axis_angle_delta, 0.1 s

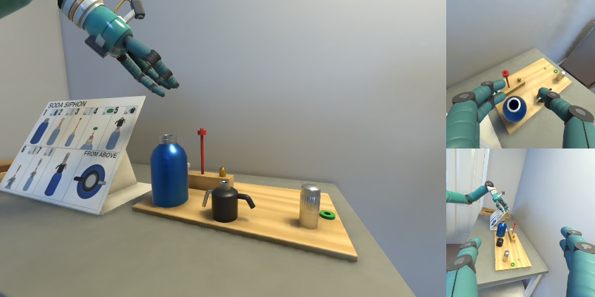R 450 -249 360, 32 95 -7, 90 -28 33, 126, tips 0 -75 146, 12 74 147, -12 74 147. L 498 299 274, 63 -43 -64, -57 -82 -2, 54, tips 0 38 146, 12 -32 147, -12 -32 147. Base. Head 23 8. Camera 187 36 196, 91 39 -15, 39 -92 0

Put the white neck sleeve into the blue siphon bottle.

right position: 0.0 0.0 0.0
left position: 2.7 0.6 -3.1; rotation: 0.56 0.71 0.43 6.9; gripper: 4.7; thumb: 0.0 -0.3 -0.1; index: 0.0 0.1 0.0; middle: 0.0 0.1 0.0
head: -0.1 0.0
